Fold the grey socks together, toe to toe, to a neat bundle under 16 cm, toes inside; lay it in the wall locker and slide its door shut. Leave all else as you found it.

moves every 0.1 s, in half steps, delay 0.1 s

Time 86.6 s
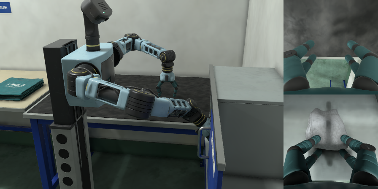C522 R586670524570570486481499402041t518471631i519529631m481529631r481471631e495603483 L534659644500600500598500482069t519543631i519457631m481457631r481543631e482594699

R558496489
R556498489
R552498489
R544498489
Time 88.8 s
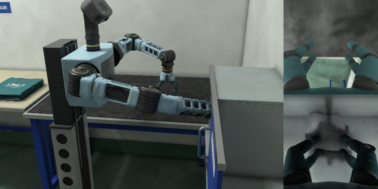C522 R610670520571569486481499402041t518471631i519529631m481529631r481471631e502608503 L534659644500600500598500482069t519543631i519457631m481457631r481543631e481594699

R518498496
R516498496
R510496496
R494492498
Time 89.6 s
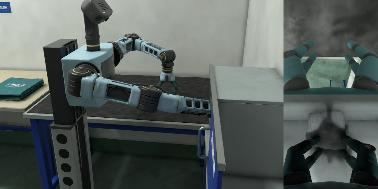C522 R612669519571570487481500402041t518471631i519529631m481529631r481471631e502608505 L534659644500600500598500482069t519543631i519457631m481457631r481543631e481594699

R416456508500496498500
R410444506500494496500
R408436504500492494500
R416434504500492494500
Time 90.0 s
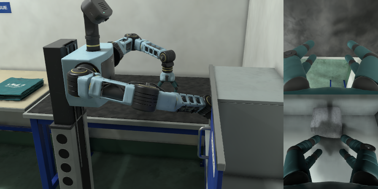C522 R600663521572568487483500401041t518471631i519529631m481529631r481471631e498600489 L534659644500600500598500482069t519543631i519457631m481457631r481543631e481594699

R424436502500492494500
R436446501500494494500
R448456501
R466470501500498498500
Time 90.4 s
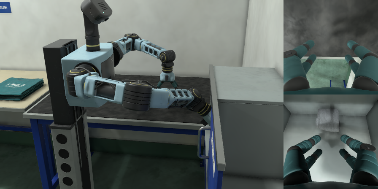C522 R588653521575565490487500401041t518471631i519529631m481529631r481471631e492594478 L534659644500600500598500482069t519543631i519457631m481457631r481543631e481594699

hold
hold
hold
R496498498
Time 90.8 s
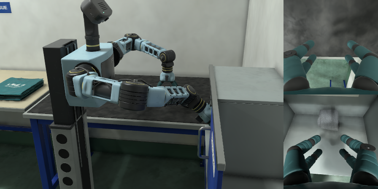C522 R584650522576564491488500401041t518471631i519529631m481529631r481471631e490592475 L534659644500600500598500482069t519543631i519457631m481457631r481543631e482594699

hold
R496498498500498498500
R490492492500494492500
R480486486500488486500
R474480481500484480500
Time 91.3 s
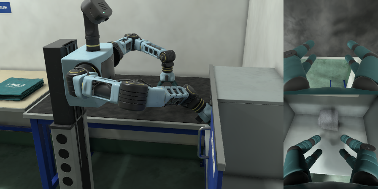C522 R584649522577564492489500401041t518471631i519529631m481529631r481471631e489592474 L534659644500600500598500482069t519543631i519457631m481457631r481543631e482594699

R470478479500482476500 L496498498
R472480481500482478500
R474484485500484480500
R482488490
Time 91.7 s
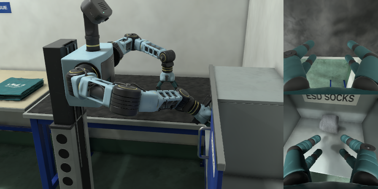C522 R580646519584555499498501400041t518471631i519529631m481529631r481471631e482593467 L533659643500600500598500482069t519543631i519457631m481457631r481543631e481594699

hold
hold
hold
hold
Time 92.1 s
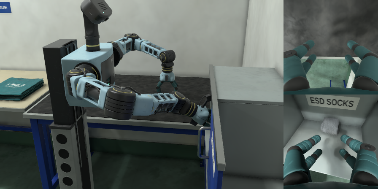C522 R578645518587550502502500400041t518471631i519529631m481529631r481471631e479594464 L533659643500600500598500482069t519543631i519457631m481457631r481543631e481594699

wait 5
R474496497500500504500
R452494493500500508500
R426490488500500514500e459480473
R410490484498500518500e449474467
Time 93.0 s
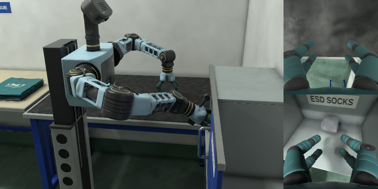C522 R574644517585552502502500400041t518471631i519529631m481529631r481471631e477594463 L534659644500600500598500482069t519543631i519457631m481457631r481543631e481594699

R394488480498500520500e435474461
R381486476498500524500
R373486469499500526500
R371486459499500528500
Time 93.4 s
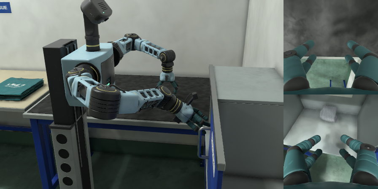C522 R558642514579561502502500400041t518471631i519529631m481529631r481471631e468590457 L534659643500600500598500482069t519543631i519457631m481457631r481543631e481594699

R383488436499500526500
R398488414500500522500
R416490394500500518500
R432492381500500516500
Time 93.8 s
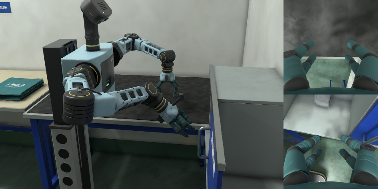C522 R540640504571570502503500400041t518471631i519529631m481529631r481471631e449590451 L533659643500600500598500482069t519543631i519457631m481457631r481543631e482594699

R447492375500500514500
R466494381500500512500
R502496404498500510500
R537498433
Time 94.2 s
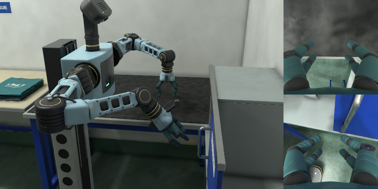C522 R532639485566575502503501400041t518471631i519529631m481529631r481471631e428595450 L533659643500600500598500482069t519543631i519457631m481457631r481543631e482594699

R559500461
R566500481
R558500493
R544498499
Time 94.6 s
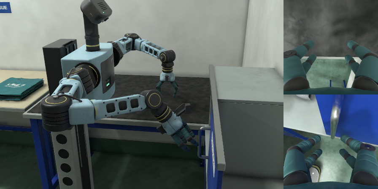C522 R541640479564577502503500400041t518471631i519529631m481529631r481471631e433594449 L534659643500600500598500482069t519543631i519457631m481457631r481543631e482594699

R526498501
hold
R504500500
hold
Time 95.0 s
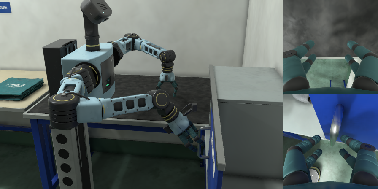C522 R545640478564577502503500400041t518471631i519529631m481529631r481471631e439593449 L533659643500600500598500482069t519543631i519457631m481457631r481543631e482594699

hold
hold
R500498510t500506500i500494500m500494500r500506500
R502498522t500512500i500488500m500488500r500512500
R505498538t500504500i500497500m500497500r500503500e524486504
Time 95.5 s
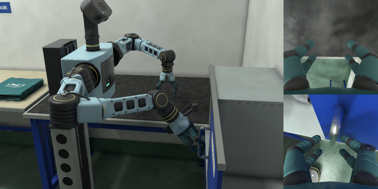C522 R545640479564577501503500400040t518472631i519528631m481528631r481472631e439592449 L533659643500600500598500482069t519543631i519457631m481457631r481543631e482594699

R507498552t500504499i500492498m500492498r500508498e532480503
R509498570t500507497i500485495m500487495r500513495
R512498586t500513496i500476492m500480493r500520493
R514498604t500510497r500516494
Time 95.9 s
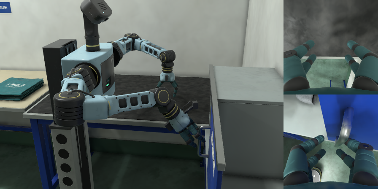C522 R547640485564577501503500400027t518481630i519524631m481518630r481482630e444590450 L534659643500600500598500482069t519543631i519457631m481457631r481543631e482594699

R516496618t500508498i500480493m500488496r500512496
R517494632t500505499m500493498r500507498
R517494642502500498500t500493504i500504502m500511505r500490505
R517494650i500507503e619472560
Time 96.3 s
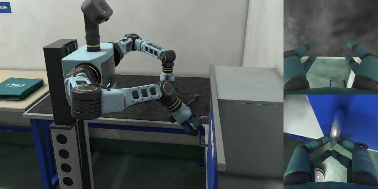C522 R551640502564577501502500400003t518492627i519512629m481506626r481494626e457586453 L534659643500600500598500482069t519543631i519457631m481457631r481543631e481594699

R517494654m500510504r500490504e622472574
R521496654i500502501
R523498654i500497499
R523498652i500494498
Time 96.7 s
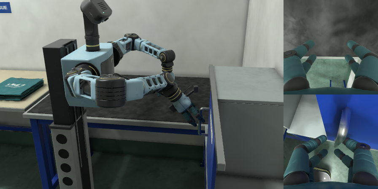C522 R554639524564577501502500400023t518484631i519523633m481516631r481484631e475582463 L533659643500600500598500482069t519543631i519457631m481457631r481543631e481594699

R523498652i500493498
R521498646i500491497e584494612
R519496638i500491497
R517496624i500490497
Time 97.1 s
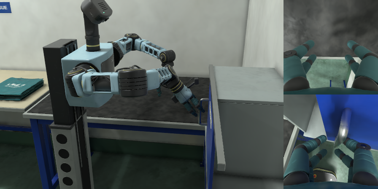C522 R559640547564577501502500400022t518484631i519522632m481517631r481483631e491581479 L534659643500600500598500482069t519543631i519457631m481457631r481543631e482594699

R512496612i500490497
R510496594i500490497
R506496580i500490497
R503496562i500490497
